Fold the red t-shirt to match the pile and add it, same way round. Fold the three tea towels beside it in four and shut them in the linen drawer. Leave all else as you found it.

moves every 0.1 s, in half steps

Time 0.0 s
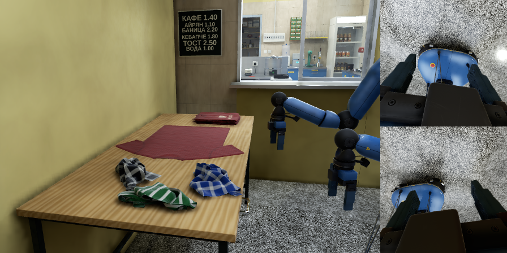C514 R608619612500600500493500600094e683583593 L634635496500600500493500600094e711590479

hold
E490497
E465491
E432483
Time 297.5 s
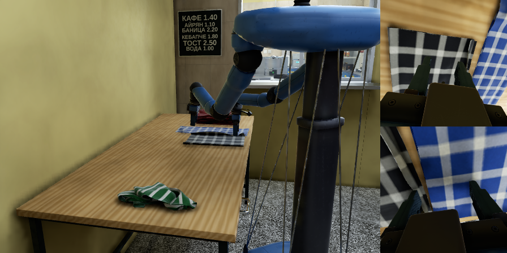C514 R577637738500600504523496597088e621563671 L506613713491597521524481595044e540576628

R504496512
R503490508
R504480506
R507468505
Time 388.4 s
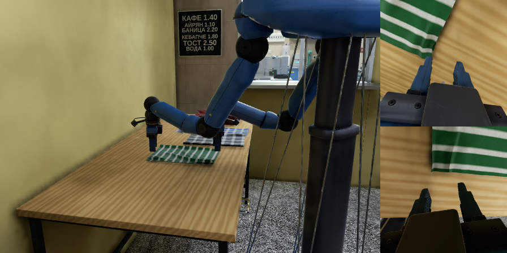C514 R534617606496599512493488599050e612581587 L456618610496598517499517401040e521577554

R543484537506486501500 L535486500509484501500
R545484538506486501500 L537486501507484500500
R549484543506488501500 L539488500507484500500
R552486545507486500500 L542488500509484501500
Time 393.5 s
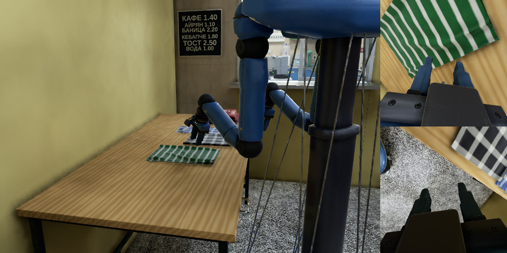C514 R598608661483595526451469582050e647589587 L508611610478591536546542422040e558590526

E647517
E630515
E605513
E574509
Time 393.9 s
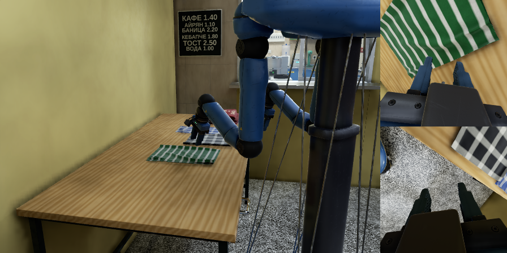C514 R598608661483595526451469582050e647589587 L508611610478591536546542422040e558590526

hold
hold
hold
hold
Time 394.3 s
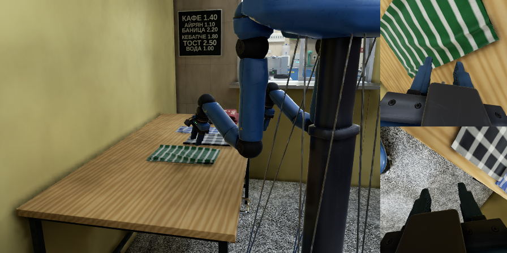C514 R598608661483595526451469582050e647589587 L508611610478591536546542422040e558590526

hold
hold
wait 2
B498497503
B494494508
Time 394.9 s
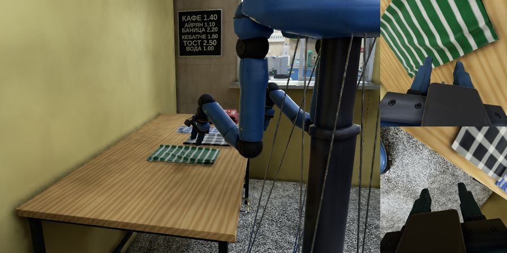C514 R598608661483595526451469581050e647589587 L508611609478591536547542422040e559590525

B490490513
B487486517
B484481522
B480478526
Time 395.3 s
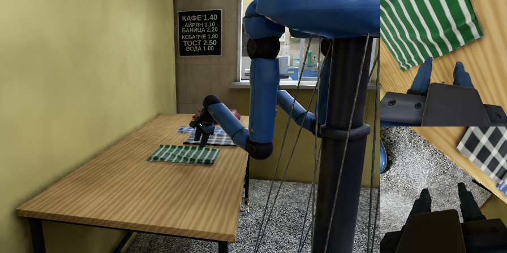C514 R600608658482595525446469578050e653589587 L513611600476591535551542425040e567590521

B478475530
B476472533
B473469537
B471467540
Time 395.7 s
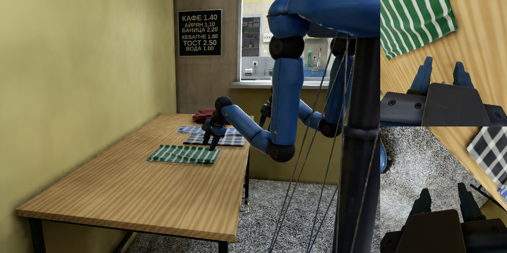C514 R604608653479595522438469572050e663589588 L524611587473591532559542431040e585590514

B469464543
B468462545
B466460547
B465459549
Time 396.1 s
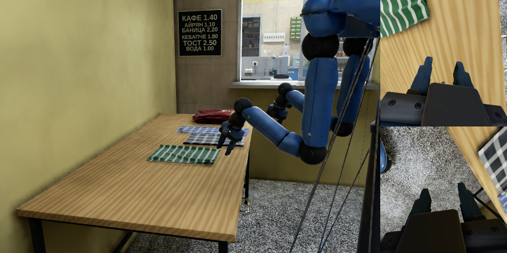C514 R610608647476595519428469563050e677589591 L540611570468591528568542440040e611590507

B465459550
B465458550
B464458550
B464458549
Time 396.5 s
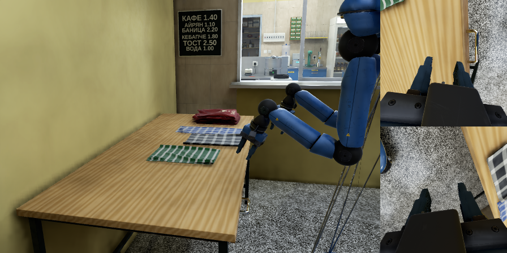C514 R617608642473595515419469551050e693589597 L560611555464591523577542451040e639590503

B465460548
B466461547
B468462546
B469463544
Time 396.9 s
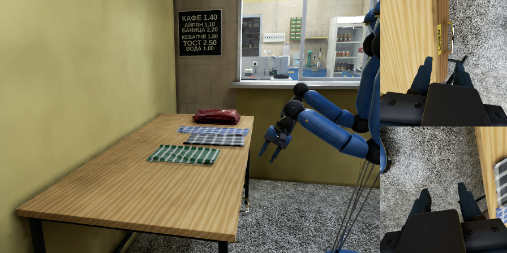C514 R625608638471595511413469539050e706589604 L581610543461591517583542463040e667590504

B471466540
B473469537
B476472534
B478476530
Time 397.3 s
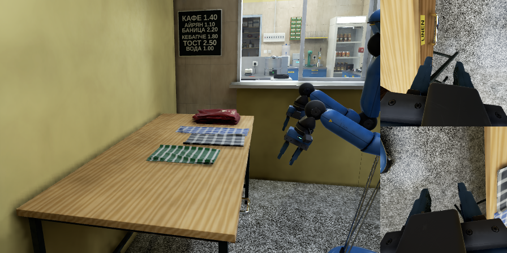C514 R631608636470595508409469529050e716589612 L598610537460591513586542472040e689590508

B481479526
B484482522
B487485518
B490490513
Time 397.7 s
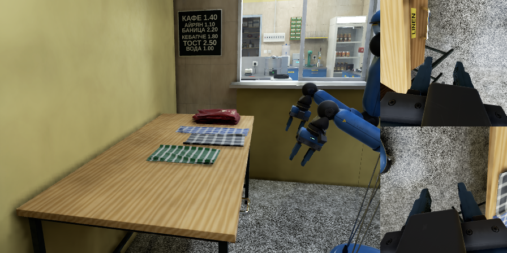C514 R635608635470595506408469523050e721589617 L608610534459591510588542478040e702590511

B494494508
hold
L498502499
hold
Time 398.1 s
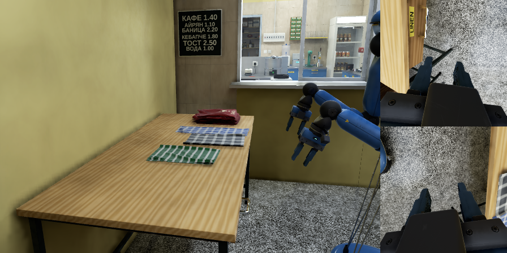C514 R635608635470595506407469522050e722589618 L609611534459591510588542479040e704590511

hold
hold
hold
R502502500 L502502500
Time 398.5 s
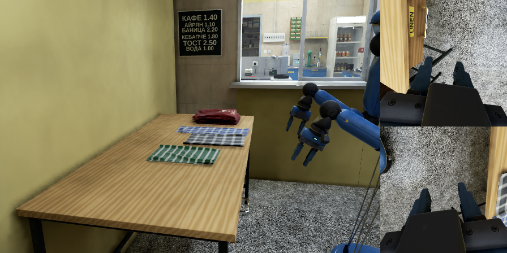C514 R635608635470595506407469522050e722589618 L609611534459591510588542479040e704590511

R500516500e500516500 L500516500e500516500
R498532500e498534500 L498532500e498534500
R500544500e500542500 L500544500e500542500
R500550500e504542499 L500550500e504542499
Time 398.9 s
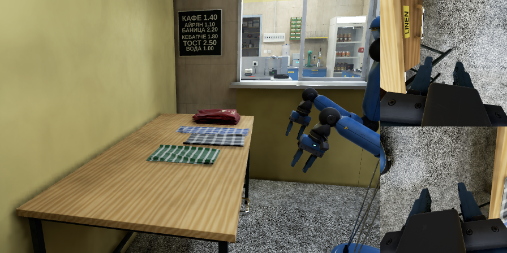C514 R635616635470595506407469522050e722595618 L609619534459591510588542479040e704595511

R500548500e504542499 L500548500e504542499
R502542500e500540500 L502542500e500540500
R500534500e498540500 L500534500e498540500
R500522500e494536501 L500524500e494538501
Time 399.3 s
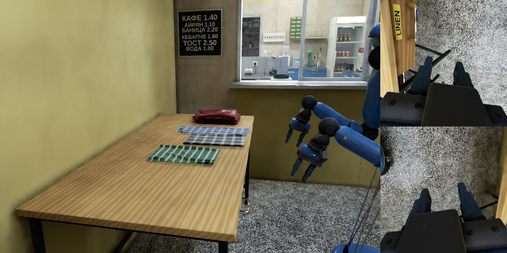C514 R635625635470595506407469522050e723604618 L609628534459591510588542479040e705605511

R500508500
hold
hold
hold
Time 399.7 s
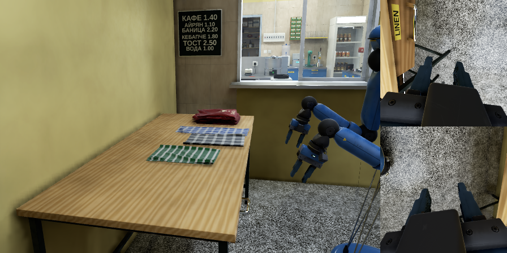C514 R635625635470595506407469522050e722607618 L609628534459591510588542479040e704607511

hold
L492510502501500504492
L481522505502500510500
L467538508504500518500
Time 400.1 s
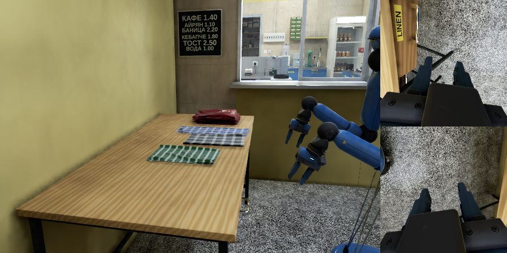C514 R635625635470595506407469522050e722607618 L606631535454588511586547479040e705607511

L453552511506500525500
L445558513507500531500
L444556513508500533500
L445554513508500533500
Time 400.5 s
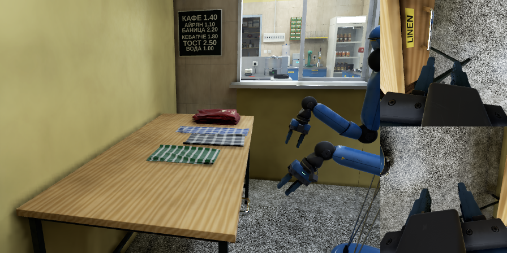C514 R635625635470595506407469522050e722607618 L594644538436575515573566482032e709607510

L446552515507500531500
L448550514506500525500
L448546514505500521500
L447544512505500519500
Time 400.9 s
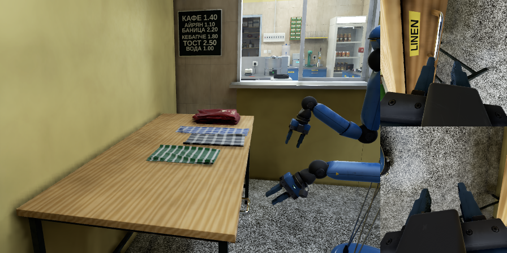C514 R635625635470595506407469522050e722607618 L582655541423562518560579485032e705607511

L447542512504500518500
L450538514504500516500
L454532513503500514500
L467522510503500512500
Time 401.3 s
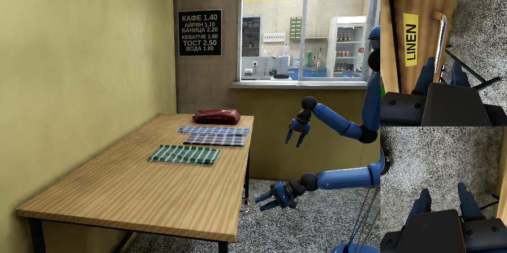C514 R635625635470595506407469522050e722607618 L571663544417552520551585488032e695607514

L481512505502500508500
L492506502
hold
hold
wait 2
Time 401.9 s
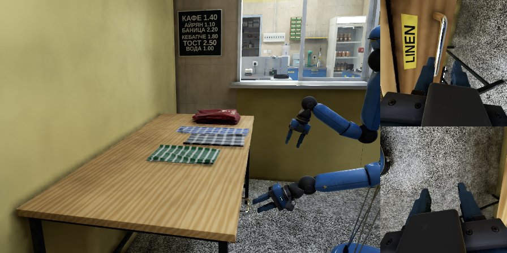C514 R635625635470595506407469522050e722607618 L570664544416550520549587488032e692606514

L498500500
L498500499
hold
hold
hold
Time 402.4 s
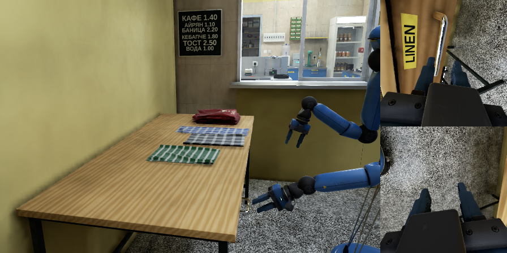C514 R635625635470595506407469522050e722607618 L569664544416550520549587488032e691606515

L497498503
L493496506
L486496509
L480498511
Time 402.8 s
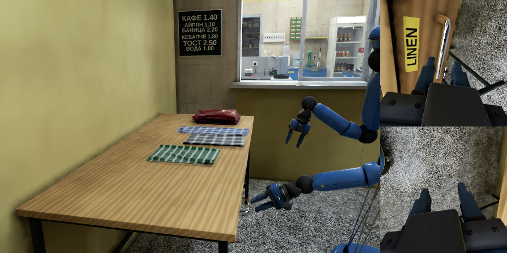C514 R635625635470595506407469522050e722607618 L567664545416550520549587488032e690606515

L476500510
L475504508
L473510508
L477516505
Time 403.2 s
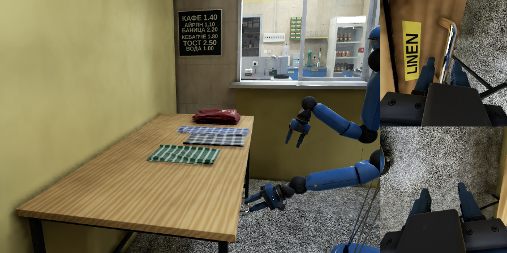C514 R635625635470595506407469522050e722607618 L561665547416550520549587488032e683604517

L482514504
L488510503
hold
hold
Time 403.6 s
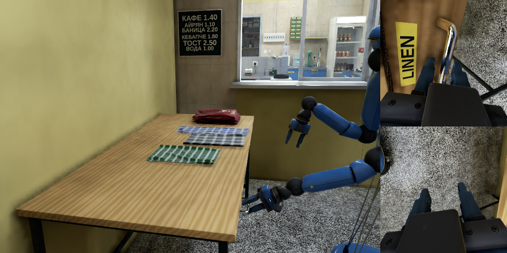C514 R635625635470595506407469522050e722607618 L559667548416550520549587488032e679603518

hold
L500500500500500500468
hold
hold
hold
